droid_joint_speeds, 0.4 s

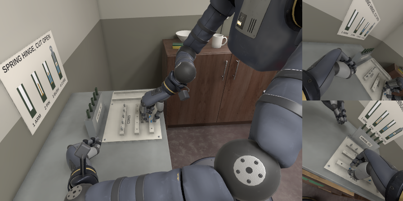R joints 27 17 -71 114 -10 -94 72, 415 6 26, 9 0 -100, 100 -3 9, 4, tips 14 33 125, 16 61 126, 6 44 74, -10 40 66, -21 39 60. L joints 44 30 -51 46 135 -63 -26, 592 139 68, -37 -86 -34, -92 40 0, 0, tips 14 -39 123, 21 -48 125, 4 -49 125, -12 -51 122, -28 -53 110. Torso joints 789. Base. Camera 436 547 499, -4 -81 -58, -100 7 -3

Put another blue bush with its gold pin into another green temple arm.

[0.00, 0.00, 0.00, 0.00, 0.00, 0.00, 0.00, 1.00, 0.003, 0.021, 0.000, 0.005, -0.023, 0.000, 0.000, 0.000, 0.000, 0.000, 0.000, 0.000, 0.000, 0.000, 0.000, 0.00, 0.00, 0.00, 0.00, 0.00, 0.00, 0.00, 1.00, 0.000, 0.000, 0.000, 0.000, 0.000, 0.000, 0.000, 0.000, 0.000, 0.000, 0.000, 0.000, 0.000, 0.000, 0.000, 0.000, 0.000, 0.000, 0.000]
